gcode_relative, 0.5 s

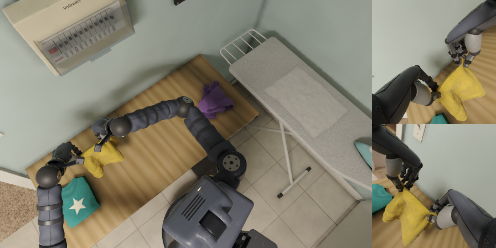R 580 -59 268, 4 17 -98, 100 0 4, 2, tips 17 35 125, 23 51 126, 5 53 126, -13 47 122, -28 49 109. L 616 51 268, -7 -16 -98, -81 59 -4, 2, tips 17 -33 125, 21 -50 126, 8 -50 126, -12 -47 121, -28 -49 109. Base. Camera 100 41 1266, 21 -32 -92, -84 -55 0

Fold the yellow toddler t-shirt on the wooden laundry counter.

T1 G91 G1 X29.8 Y51.7 Z3.3 A-3.8 B-11.2 C0.4 S0.0
T2 G91 G1 X29.8 Y52.1 Z3.9 A-3.6 B-11.3 C0.4 S0.0
